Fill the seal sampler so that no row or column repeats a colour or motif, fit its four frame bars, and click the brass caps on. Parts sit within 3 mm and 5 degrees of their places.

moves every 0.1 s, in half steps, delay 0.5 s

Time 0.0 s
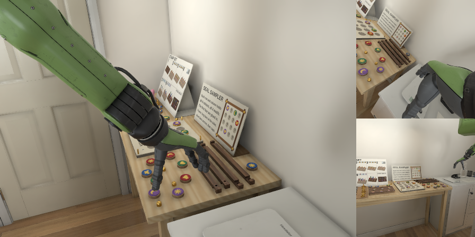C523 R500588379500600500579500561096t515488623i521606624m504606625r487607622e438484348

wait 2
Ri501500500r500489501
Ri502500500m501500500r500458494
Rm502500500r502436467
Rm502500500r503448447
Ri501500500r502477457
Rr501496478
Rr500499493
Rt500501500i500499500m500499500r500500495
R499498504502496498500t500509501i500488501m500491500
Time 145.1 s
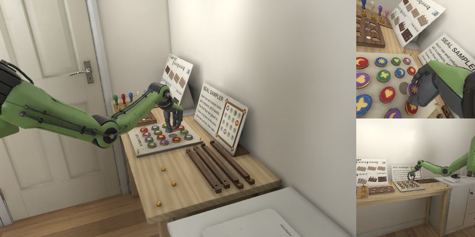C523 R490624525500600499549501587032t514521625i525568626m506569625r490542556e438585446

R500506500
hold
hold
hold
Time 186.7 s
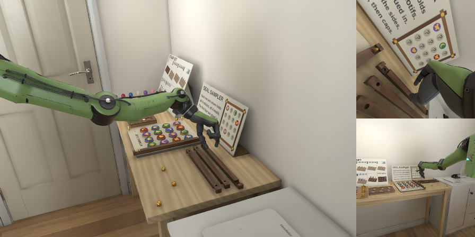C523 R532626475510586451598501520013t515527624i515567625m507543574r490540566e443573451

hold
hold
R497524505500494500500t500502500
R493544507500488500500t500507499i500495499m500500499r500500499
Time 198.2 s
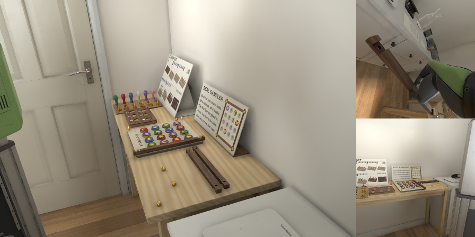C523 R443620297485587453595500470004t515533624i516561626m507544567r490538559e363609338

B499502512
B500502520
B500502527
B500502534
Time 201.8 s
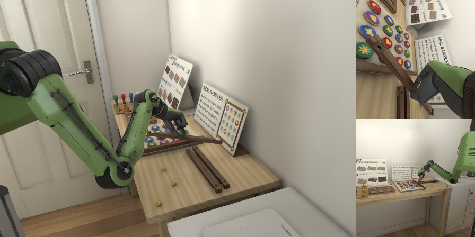C523 R499619495546587482537500593004t515533624i516561626m507544567r490538559e452609418

R500500500
hold
R498498500500500500500
hold
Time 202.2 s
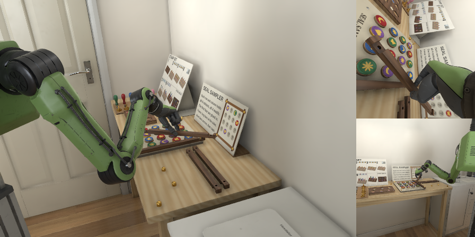C523 R495619501548587484532500595004t515533624i516561626m507544567r490538559e452609422

R500500500
hold
hold
hold
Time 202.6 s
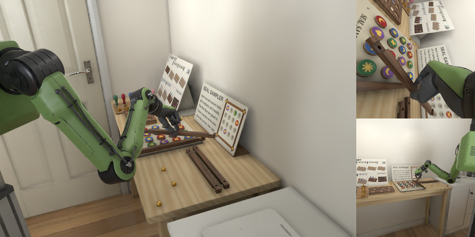C523 R495620501547587484532500595004t515533624i516561626m507544567r490538559e452609422

R491500518500492500500 B500500500
R481500539500484500500
R470502561500478500500
R463502577500474500500
R458502584500472500500
R457502588500472500500
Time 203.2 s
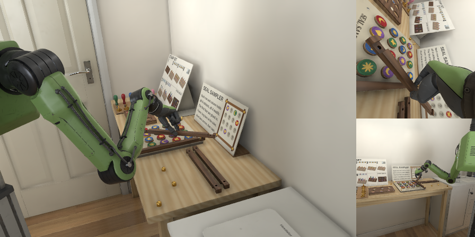C523 R495620502548587484531500595004t515533624i516561626m507544567r490538559e451609423

R455504591500472500500
R456504593502474500500
R455504591502476500500
R455502589500476500500
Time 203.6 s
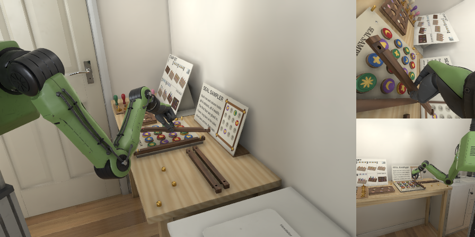C523 R488620516550587493514500599004t515533624i516561626m507544567r490538559e443611436

R454502587500478500500
R458502584502480500500
R465502568502484500500
R474502550500488500500
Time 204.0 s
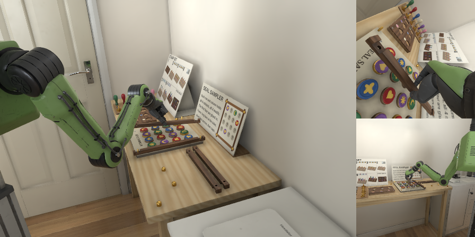C523 R479621536550587503494500600004t515533624i516561626m507544567r490538559e434609452

R483508528
R494512509
R496514501
R498510498
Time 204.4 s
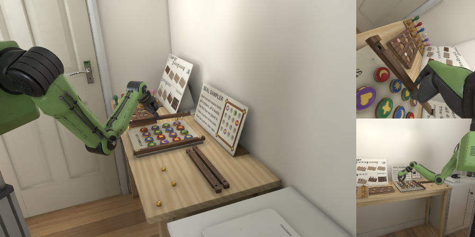C523 R470622555549587511478500597004t515533624i516561626m507544567r490538559e429604465

R498506500
R500504500
hold
hold
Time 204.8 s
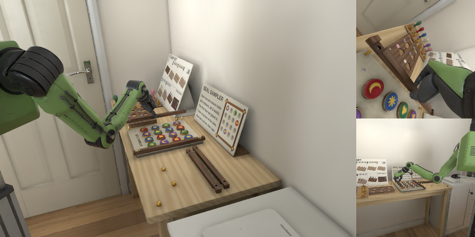C523 R467624560548587513474500597004t515533624i516561626m507544567r490538559e428603467

hold
R498498498504498497500
R495496497505496495500
R495500497
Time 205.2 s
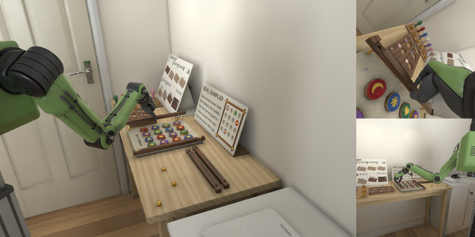C523 R467625560548587513474500597004t515533624i516561626m507544567r490538559e427603467

R498506500
R500512500
R500512500
R500512500
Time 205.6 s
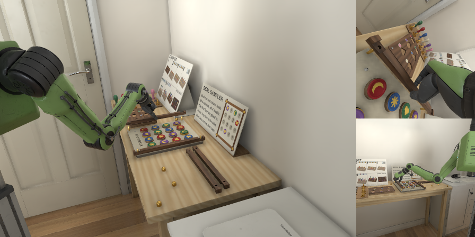C523 R467625560550585515473499596004t515533624i516561626m507544567r490538559e427604466

R500512500
R500514500
R500512500
R500506500
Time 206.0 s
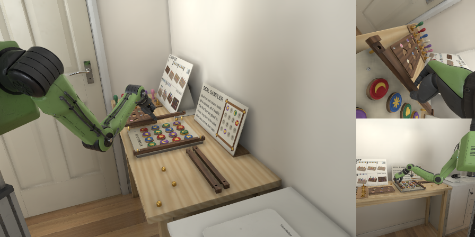C523 R467627560550585516472499596004t515533624i516561626m507544567r490538559e426604465

hold
hold
R500502498502500498500
R498506498504498497500
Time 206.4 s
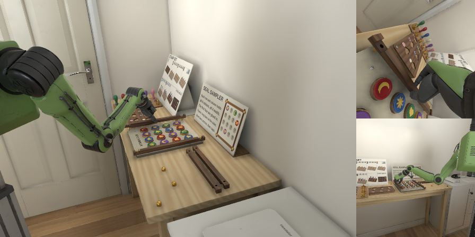C523 R467630560550585516472499596004t515533624i516561626m507544567r490538559e426605464

R496510501
R496510503502500500500
R498510500
R498508500
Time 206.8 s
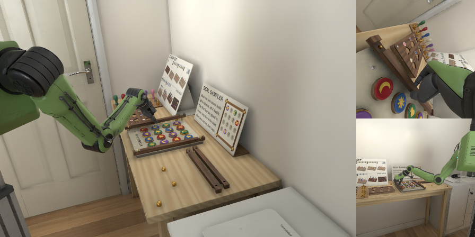C523 R467630560550585516472498596004t515533624i516561626m507544567r490538559e426605464

R498508500
R498506500
hold
hold
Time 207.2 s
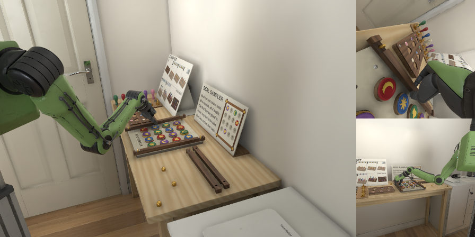C523 R466632560551584518472497596004t515533624i516561626m507544567r490538559e425606463

hold
Rt501509497i501491497
Rt501500500i500499500
Rt500498500i500502500
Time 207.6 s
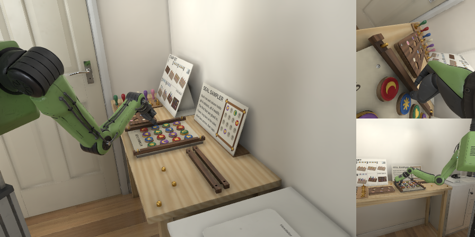C523 R466634560551584518472497596004t515533624i516561626m507544567r490538559e425606463

R498500500t500498500i500503500
Rt500497500i500504500
Rt501496500i500504500m500500502r500500502
Rt501495500r500501504
Rr500501505
Rt501495501m500500502r500501504
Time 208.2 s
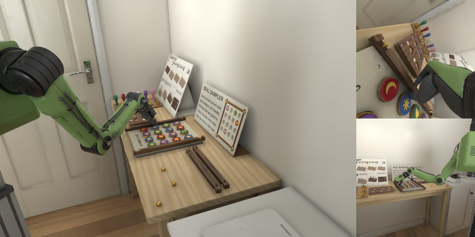C523 R466634560551584518472497596007t515531624i515562626m507544567r490538559e425606463

Rt501495501r500501503
R500490498t501494501m500500502r500501502
R500474498m499500502
R500460500m499500502
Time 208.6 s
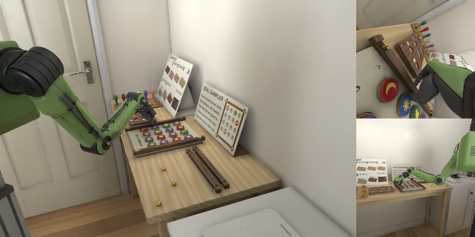C523 R466634560551584518472497596010t515529624i516566626m507544568r490538561e425606463

R500456500500500500500m500500502
R500468500t500502500i499500500m500500502
R500486500t500503500m500500502
Rt500503500
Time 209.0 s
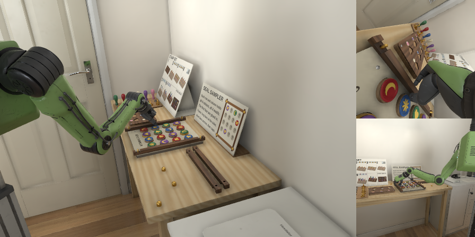C523 R466632560551584518472497596013t515527624i516567626m507543570r490540565e425606463

hold
hold
B496500499
B486500495
